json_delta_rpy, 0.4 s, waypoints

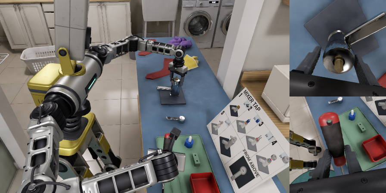R 448 -211 274, 1 71 -71, 100 0 1, 29. L 449 479 117, 0 0 -100, -82 57 0, 68. Base. Camera 456 -670 882, -14 77 -62, 98 18 0

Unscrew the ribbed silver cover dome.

{"right": {"position": {"x": 0.0, "y": -0.1, "z": 0.3}, "rotation": {"roll": -0.5, "pitch": 0.4, "yaw": 0.1}, "grip": 0.00}, "left": {"position": {"x": -0.9, "y": 0.2, "z": -0.2}, "rotation": {"roll": 0.0, "pitch": 0.0, "yaw": 0.2}, "grip": 0.43}, "base": {"forward": -0.1, "left": 0.0, "turn_left": 0.0}}
